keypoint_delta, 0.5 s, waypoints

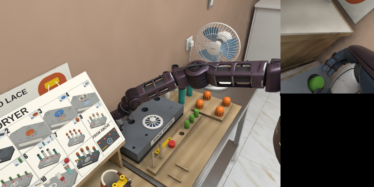R -166 685 708, -1 100 -2, -99 -1 15, 30, tips 12 18 104, 20 61 106, 5 61 105, -9 34 55, -18 32 50. Base. Camera 794, -4 57 82, 100 8 0

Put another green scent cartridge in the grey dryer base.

R678487539508499499497500502t500497500i500503500m500503500r500500499l500500500 B500500500
